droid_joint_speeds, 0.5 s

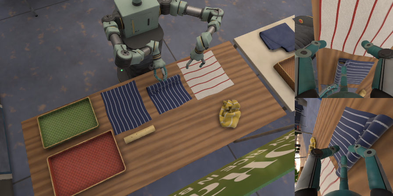R joints 103 9 -113 128 82 -115 -17, 499 -7 100, 77 -1 -64, -64 0 -77, 26, tips 0 -21 147, 18 11 146, -18 11 147. L joints 95 48 -86 106 -125 118 61, 482 251 119, 1 0 -100, 74 68 0, 99, tips 0 58 147, 50 -29 147, -50 -29 147. Torso joints 251. Base. Camera 991 -363 1203, -34 16 -93, 41 91 1

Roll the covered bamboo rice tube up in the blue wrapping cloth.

[0.01, -0.19, -0.21, 0.09, 0.00, -0.32, 0.48, 0.81, 0.000, 0.000, 0.000, 0.000, 0.000, 0.000, 0.000, 0.000, 0.000, -0.02, 0.09, 0.03, 0.11, -0.01, 0.03, 0.18, 0.30, 0.000, 0.000, 0.000, 0.000, 0.000, 0.000, 0.000, 0.000, 0.000, 0.000, 0.000, 0.000, 0.000]
